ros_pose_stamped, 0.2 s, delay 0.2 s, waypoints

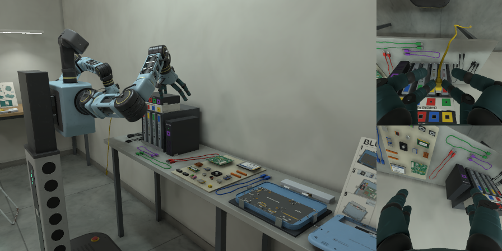R 418 -336 1137, 50 18 -85, -34 94 0, 112, tips 19 -66 131, 19 66 131, -19 66 131, -19 -66 131. L 335 106 1031, 32 0 -95, -1 100 -1, 37, tips 19 26 111, 19 -26 111, -19 -13 130, -19 11 130. Base. Camera -383 -1441 1324, 60 76 -24, 78 -62 -1
right_pose: {position: {x: 0.4179, y: -0.3364, z: 1.1365}, orientation: {x: -0.168, y: 0.947, z: 0.048, w: 0.270}}
right_gripper: {position: 0.1117}
right_thumb: {thumb_x: 0.0186, thumb_y: -0.0660, thumb_z: 0.1311}
right_index: {index_x: 0.0186, index_y: 0.0659, index_z: 0.1311}
right_middle: {middle_x: -0.0186, middle_y: 0.0659, middle_z: 0.1311}
right_ring: {ring_x: -0.0186, ring_y: -0.0659, ring_z: 0.1311}
left_pose: {position: {x: 0.3352, y: 0.1056, z: 1.0314}, orientation: {x: -0.007, y: 0.987, z: -0.003, w: 0.161}}
left_gripper: {position: 0.0366}
left_thumb: {thumb_x: 0.0186, thumb_y: 0.0265, thumb_z: 0.1112}
left_index: {index_x: 0.0186, index_y: -0.0263, index_z: 0.1109}
left_middle: {middle_x: -0.0186, middle_y: -0.0131, middle_z: 0.1298}
left_ring: {ring_x: -0.0186, ring_y: 0.0113, ring_z: 0.1299}
base: {forward: 0.0000, left: 0.0000, turn_left: 0.000}

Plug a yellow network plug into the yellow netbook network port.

right_pose: {position: {x: 0.4179, y: -0.3359, z: 1.1366}, orientation: {x: -0.168, y: 0.947, z: 0.049, w: 0.270}}
right_thumb: {thumb_x: 0.0186, thumb_y: -0.0658, thumb_z: 0.1312}
right_index: {index_x: 0.0186, index_y: 0.0657, index_z: 0.1312}
right_middle: {middle_x: -0.0186, middle_y: 0.0657, middle_z: 0.1312}
right_ring: {ring_x: -0.0186, ring_y: -0.0657, ring_z: 0.1312}
left_pose: {position: {x: 0.3565, y: 0.0786, z: 0.9073}, orientation: {x: -0.003, y: 0.992, z: 0.005, w: 0.126}}
left_gripper: {position: 0.0365}
left_thumb: {thumb_x: 0.0186, thumb_y: 0.0268, thumb_z: 0.1115}
left_index: {index_x: 0.0186, index_y: -0.0262, index_z: 0.1111}
left_middle: {middle_x: -0.0186, middle_y: 0.0067, middle_z: 0.1199}
left_ring: {ring_x: -0.0186, ring_y: -0.0083, ring_z: 0.1201}
base: {forward: -0.0001, left: -0.0001, turn_left: 0.000}
